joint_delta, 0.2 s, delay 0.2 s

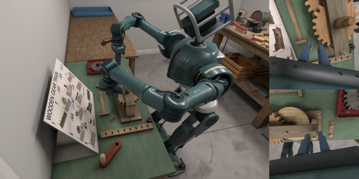R joints 116 53 -101 111 -71 94 -133, 410 -221 150, 0 0 -100, 18 -98 0, 24. L joints 101 29 -91 85 -70 89 -60, 488 86 124, -10 -18 -98, -89 46 0, 22. Torso joints 309. Base. Camera 569 712 694, -22 -74 -63, -97 25 4

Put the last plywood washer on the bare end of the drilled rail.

R497501499501497497499490 L426532490453479478334500 B500500500
